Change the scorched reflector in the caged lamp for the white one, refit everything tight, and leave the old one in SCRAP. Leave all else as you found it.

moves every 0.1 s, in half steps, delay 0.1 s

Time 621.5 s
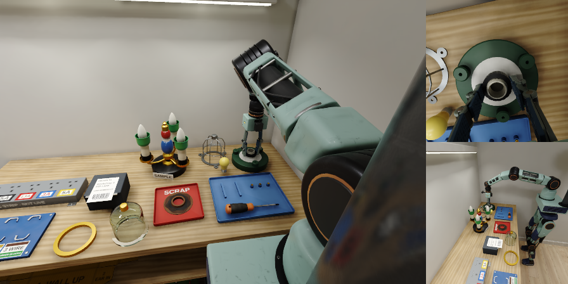C531 R546630451500600500599500515053e525521375

R501500502500616500500
R503500501502614499500
R503502501502614499500
R502502499500616500500
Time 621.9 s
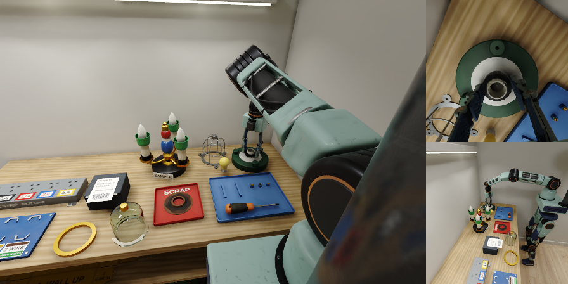C531 R546630451500600500569500427053e521525374

R502502499500616500500e483516497
R502502499500614500500
R502502499500614500500
R502502499500614500500
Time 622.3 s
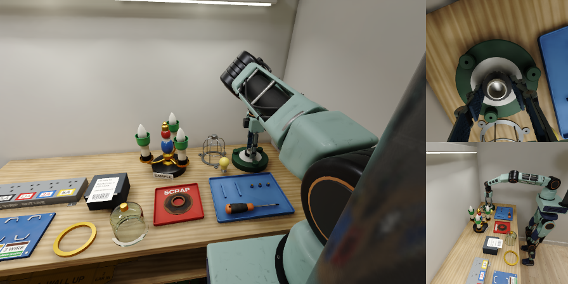C531 R546630451500600500499500400053e519527374

R502502499500612500500
R500502500500594500500e487512495
R500500500500574500500
R500500500500558500500
